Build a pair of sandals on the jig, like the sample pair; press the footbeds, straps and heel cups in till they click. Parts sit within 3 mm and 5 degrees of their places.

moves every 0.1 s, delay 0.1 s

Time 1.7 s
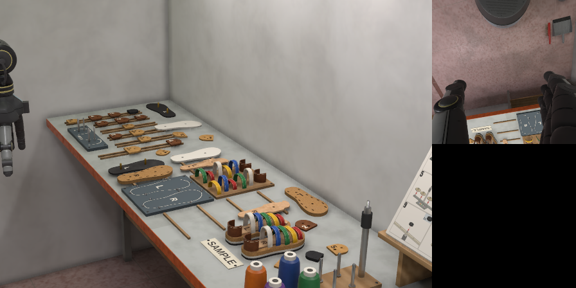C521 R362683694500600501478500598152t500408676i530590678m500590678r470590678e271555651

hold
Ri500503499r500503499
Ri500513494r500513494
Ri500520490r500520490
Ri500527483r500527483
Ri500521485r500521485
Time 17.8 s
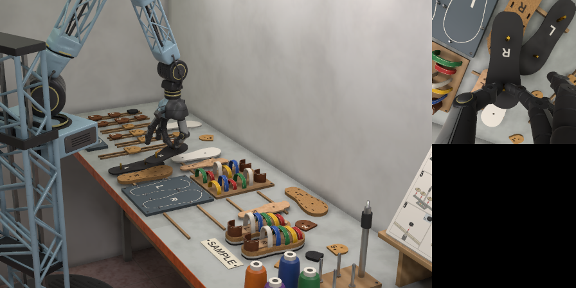C521 R466732838500600500420500560000t500487675i530596676m500510677r470596676e421560810

R510499431500513500500
R510499431500513500500
R511499430499513500500
R510499431499513501500
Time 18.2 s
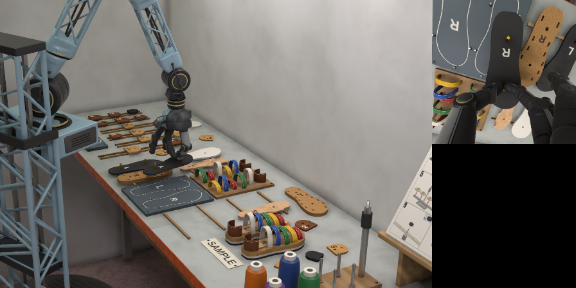C521 R471731807500600501434499575000t500487675i530596676m500510677r470596676e420559792

R510500431499514501500
R510504434499513500500
R509509439499512500500
R506516456499508500500
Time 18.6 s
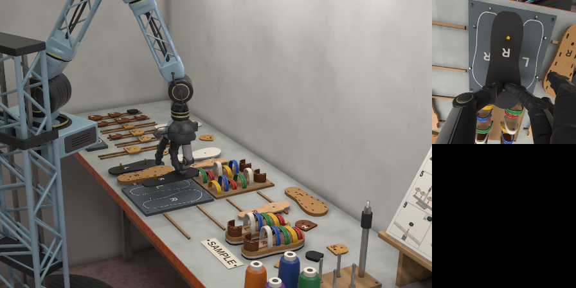C521 R475732783499600501447499585000t500487675i530596676m500510677r470596676e421560783

R504521474499505500500
R502517490
R501509497
R500502499
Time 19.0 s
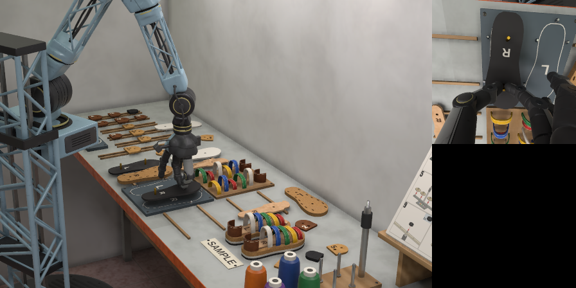C521 R477739773499600500452499588000t500487675i530596676m500510677r470595676e427565776

hold
hold
hold
hold
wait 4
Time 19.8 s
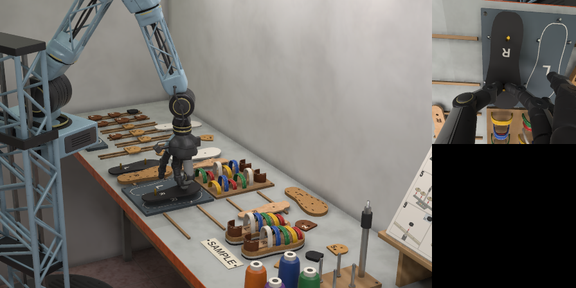C521 R476740773499600500452500588000t500487675i530595676m500510677r470595676e428565776

hold
R499500500
Rt500525486i500499501m500462477r500499501
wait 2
R502503500499499501500e505503505
R504506500e510506507
R504508500499499501500
R502507500
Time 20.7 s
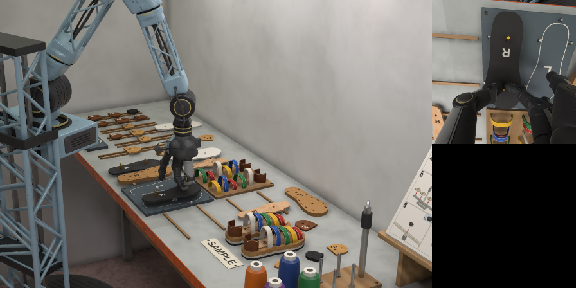C521 R477741773498600499451500587000t500487674i530595676m500510677r470595677e430566777

R500508500
R500509500
R500507500
hold
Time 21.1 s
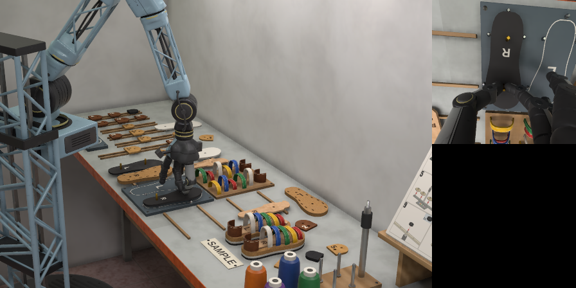C521 R477745773498600498451500587000t500487674i530595677m500510677r470595677e434569778

hold
Rt500519490m500470484
R500499500t500507497m500489496
Rt500499500m500499500
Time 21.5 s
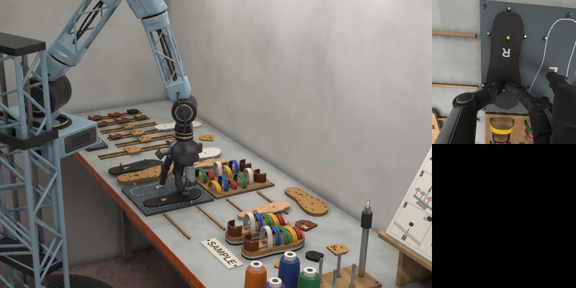C521 R477745773498600499451500587000t500487675i530595677m500510677r470595677e434568777

Rm500501500
hold
Rt500500499m500500499
Rt500498499m500502499
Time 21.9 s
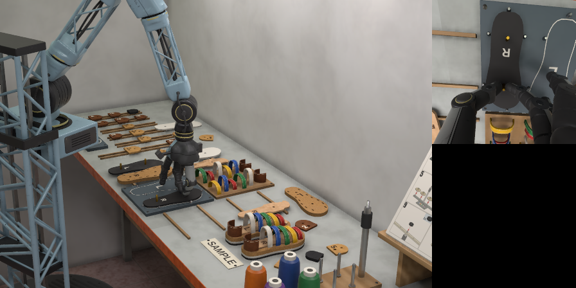C521 R477745773498600498451500587005t500484675i530595677m500512678r470595677e434568778

Rt500493500i500510495m500508500r500510495
R500498500t500487500i500517491m500513500r500517491
R500494500t500486501i500519489m500513501r500519489
R500482500t500487501i500516489m500512500r500516489
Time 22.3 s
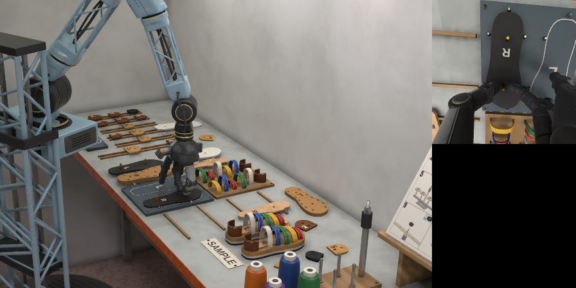C521 R477745773498600498451500587018t500478675i530603672m500519678r470603672e434568778

R500470503t500488501i500512491m500511500r500512491
R500467514t500488500i500510492m500511500r500510492
R501474527t500488500m500512500
R502485542t500489500i500503497m500511500r500503497
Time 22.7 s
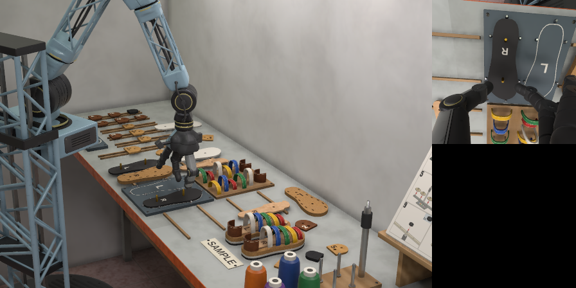C521 R477735775498600499451501587047t500464676i530622660m500534678r470622660e425562780

R502493551t500493500
R502499557501501500500
R503501557i500504497r500504497
R503502557
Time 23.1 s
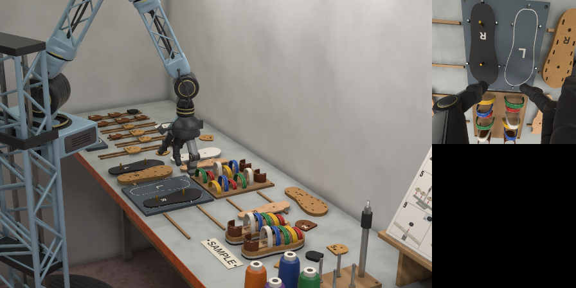C521 R478731794498600498451501587067t500454676i530621660m500544678r470621660e423560790

R502503557i500502498r500502498
R502503558501500499500i500501499r500501499
R502503557501501499500
R502503557
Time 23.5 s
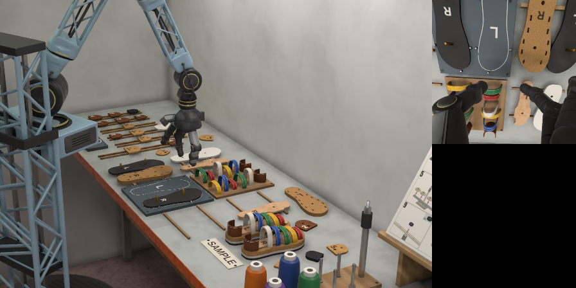C521 R479732820499600499452500588067t500454676i530625657m500544678r470625657e425562804

R503503557
R503503557
R503504557501501499500
R503508556
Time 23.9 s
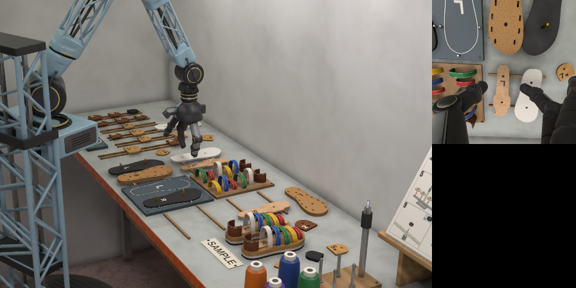C521 R479733840499600499453500588067t500454676i530625657m500544678r470625657e427564813

R502513552
R501520537
R501522522
R501516509
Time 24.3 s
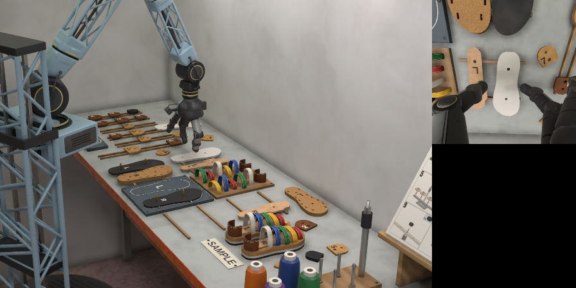C521 R480738861500600499454500589067t500454676i530625657m500544678r470625657e431569826

hold
hold
hold
hold
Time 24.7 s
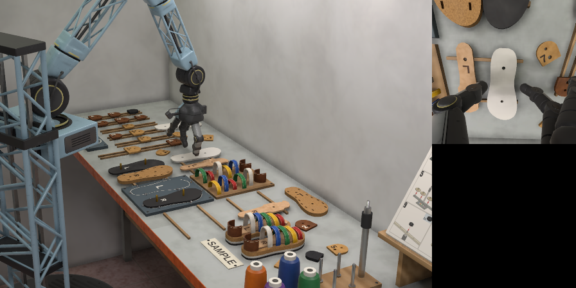C521 R480742863500600500454500589067t500454676i530625657m500544678r470625657e434572828

R502509499
R503517498
R503522498
R502518499
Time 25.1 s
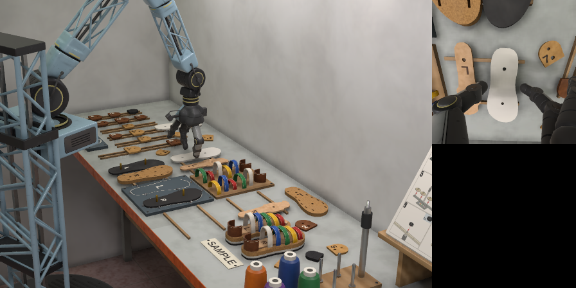C521 R481747862500600500454500589067t500454676i530625657m500544678r470625657e438575830

R500511500
hold
hold
Rt500502500m500499500
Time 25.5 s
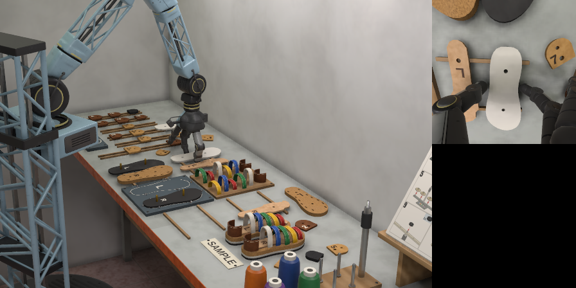C521 R481750862500600500454500589068t500453676i530625657m500544678r470625657e439577831

R499501499t500505500m500496500
hold
Rt500505500m500496500
Rt500505500m500496500
Rt500505500m500496501
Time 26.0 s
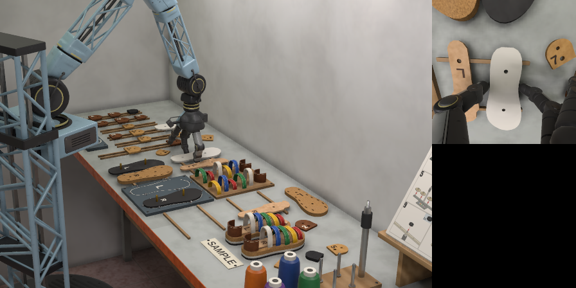C521 R481750862500600500454500589061t500457676i530625657m500541678r470625657e439577831

Rt500505500m500496501
R499501500500500500500t500502500i500499501m500496500r500499501
Rt500506499i500494505m500489498r500494505
Rt500511498i500493506m500482496r500493506
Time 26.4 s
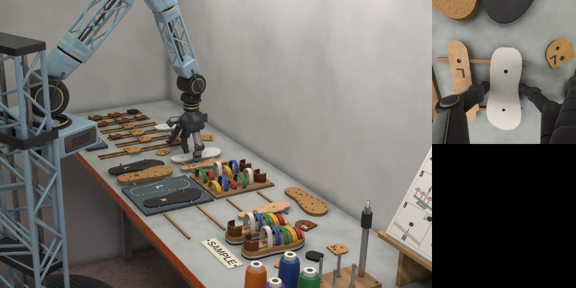C521 R481750862500600500454500589058t500459676i530624657m500540678r470624657e439577831

Ri500492506r500492506
R500500500t500513497i500492506m500481496r500492506
R499491499i500492506m500482496r500492506
R499481495i500492505r500492505
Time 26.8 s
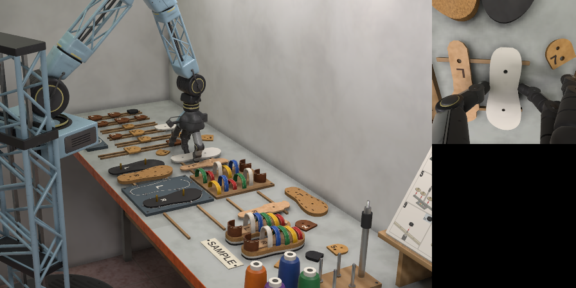C521 R481749862500600500454500589056t500459676i530613666m500539678r470613666e438576830

R496474483i500492505r500492505e481481484
R494476468i500492505r500492505
R492482456i500492505r500492505
R491487449500500500500i500492505r500492505
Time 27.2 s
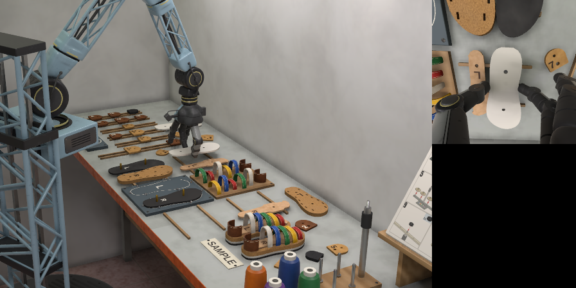C521 R479741853500600500454500589056t500460676i530605671m500539678r470605671e433570825

R490492446
R490495446500500499500
R490496446
R490496446500500500500
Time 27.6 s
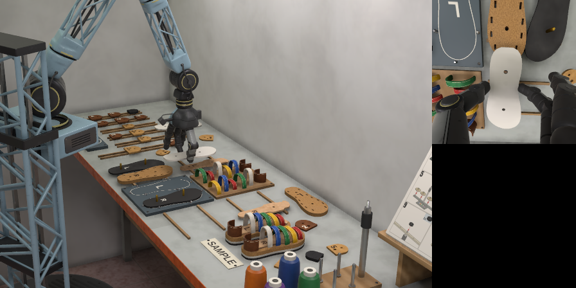C521 R475737829502600501453500588056t500460676i530598675m500539678r470598675e427564808

R490495446
R490495446
R490495447
R490495446
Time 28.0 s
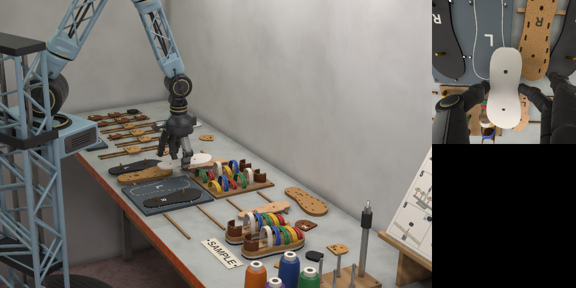C521 R472735807501600501453500588056t500460676i530598675m500539678r470598675e423561795

R490496446500500499500
R491495446
R490496447
R490498447
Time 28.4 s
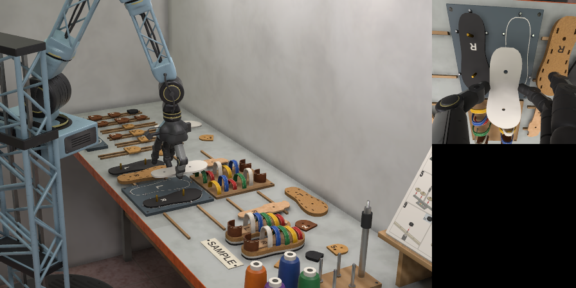C521 R469734788503600502453500588056t500460676i530598675m500539678r470598675e419559785

R491502449
R492507453
R494514466
R496518481
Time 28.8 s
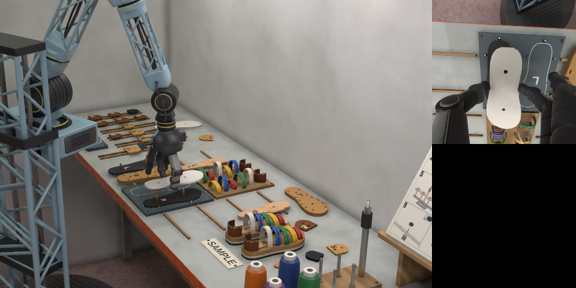C521 R465736767502600502453499588056t500460676i530598675m500539678r470598675e417560770

R499514493
R500507498
hold
R499501500
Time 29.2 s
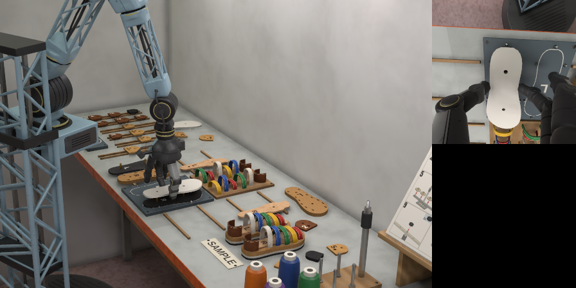C521 R465740765502600501453500588056t500460676i530598675m500539678r470598675e421563769

hold
hold
hold
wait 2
R500500501501500499500
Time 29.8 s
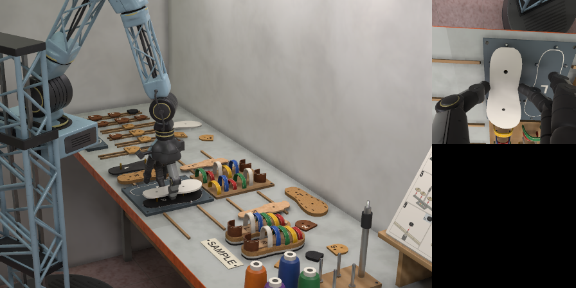C521 R465740765502600501453500588056t500460676i530598675m500539678r470598675e421563769

R501501501
R500506500
R500512500
R500516500
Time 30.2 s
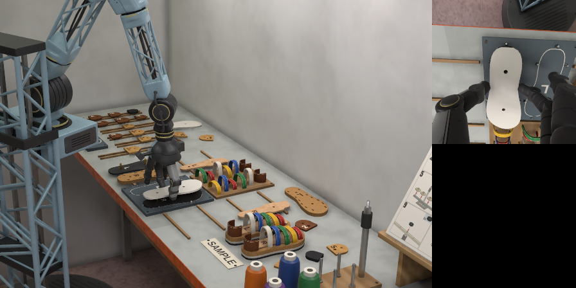C521 R465742765503600502453500588056t500460676i530598675m500539678r470598675e422563768

R501515500
R500509500
R500503500
hold
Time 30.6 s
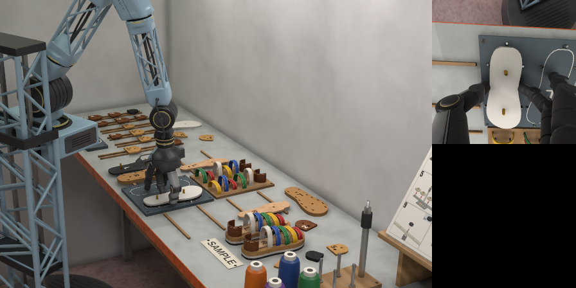C521 R465747765503600502453500588056t500460676i530598675m500539678r470598675e427567767

hold
Rt500509498m500486497
Rt500503499m500495499
R500499500t500499500m500501500
hold
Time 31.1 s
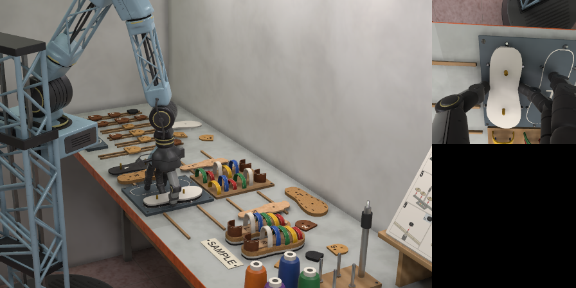C521 R465747765503600502453500588057t500459676i530598675m500539678r470598675e427567767

Rt500499500
Rt500499500m500501500
R500498500t500497500m500503500
R500496500t500494500i500509495m500506500r500509495
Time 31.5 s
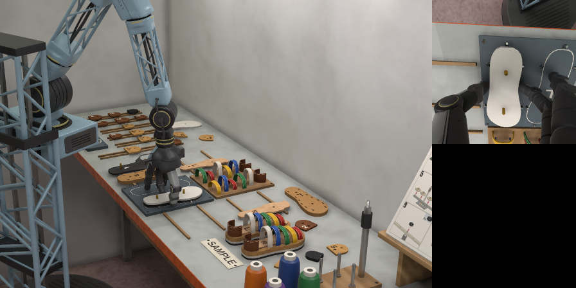C521 R465747765503600502453500588061t500457676i530598675m500541678r470598675e427567767

R500490500i500515491m500504500r500515491
R500485500i500515490r500515490
R499483500i500513490r500513490
R499485501i500513490r500513490
